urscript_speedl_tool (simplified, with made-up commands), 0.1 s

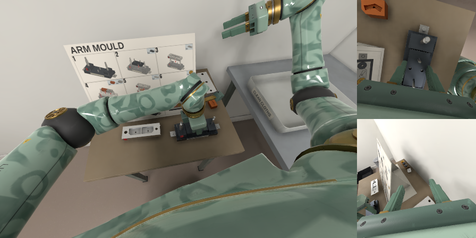R 174 227 515, -86 45 22, 24 -1 97, 60. L 74 440 230, 20 98 4, 18 1 -98, 46. Base. Camera 482, 0 86 51, 100 0 0

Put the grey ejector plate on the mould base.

right: speedl(in_tool([0.000, 0.000, 0.000, 0.00, 0.00, 0.00]), a=5)
right: rq_move(116)
left: speedl(in_tool([-0.009, 0.007, 0.038, 0.00, 0.00, 0.00]), a=5)
left: rq_move(173)
set_base([0.000, 0.000, 0.00])
